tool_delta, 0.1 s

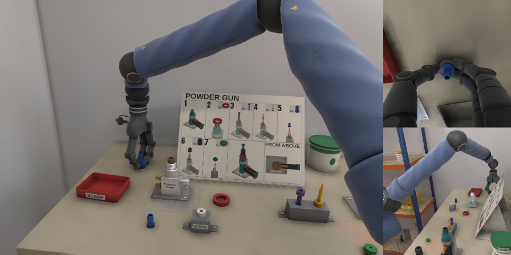R -172 443 847, 0 100 1, 36 0 93, 25, tips 0 -27 176, 15 20 178, -15 21 178. Base. Camera 468, 1 35 94, 100 -3 0

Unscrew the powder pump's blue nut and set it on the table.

R500501499500500500502t500498500i500502500m500502500 B500500500
